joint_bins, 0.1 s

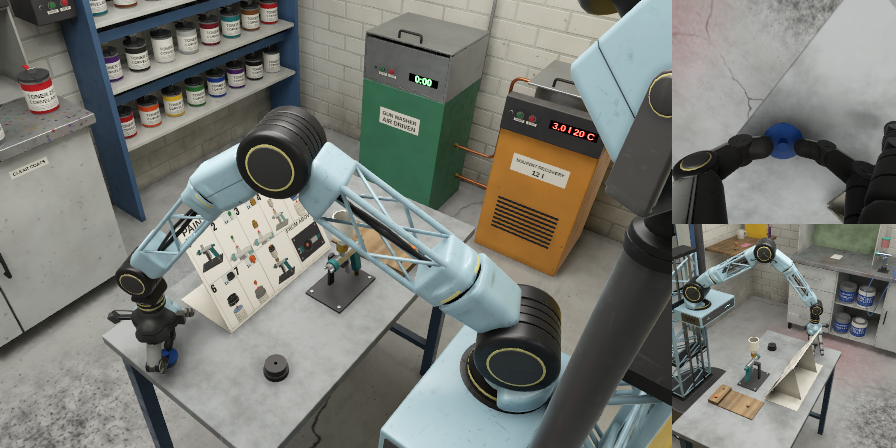R joints -20 52 3 90 -4 38 77, 743 281 23, 0 0 -100, 62 -79 0, 24, tips 0 -25 158, 30 124 157, 0 22 160, -30 125 156. Torso joints 500. Base. Camera -54 656 1064, 48 -62 -62, -78 -63 2

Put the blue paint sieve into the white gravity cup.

128 128 128 128 128 128 128 37 128 129 128 128 128 128 128 127 127 128 128 128 128 128 128 128
